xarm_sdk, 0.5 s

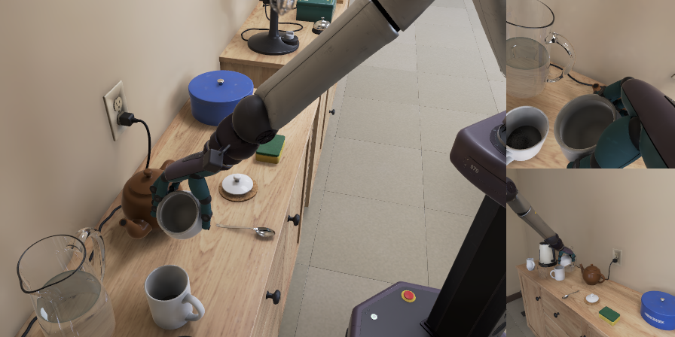R 654 -245 178, 21 14 -97, 64 -76 3, 82, tips 14 -1 125, 21 98 127, 3 94 126, -12 93 122, -27 93 108. Camera 821 297 750, -39 -66 -64, -86 50 0
arm.set_servo_cartesian([654.0, -245.1, 178.4, 178.3, -14.7, 40.6])
arm.set_gripper_position(728)
arm.move_thumb(14.2, -0.8, 124.6)
arm.move_index(21.2, 98.5, 126.5)
arm.move_middle(3.5, 94.2, 125.9)
arm.move_ring(-12.1, 93.3, 121.9)
arm.move_little(-27.5, 93.4, 107.7)

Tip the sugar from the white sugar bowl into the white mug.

arm.set_servo_cartesian([639.0, -243.4, 181.0, 179.0, -30.8, 33.3])
arm.set_gripper_position(598)
arm.move_thumb(15.3, 30.0, 123.6)
arm.move_index(21.4, 90.4, 128.5)
arm.move_middle(3.8, 83.9, 125.1)
arm.move_ring(-12.1, 93.1, 121.9)
arm.move_little(-27.8, 94.8, 106.9)
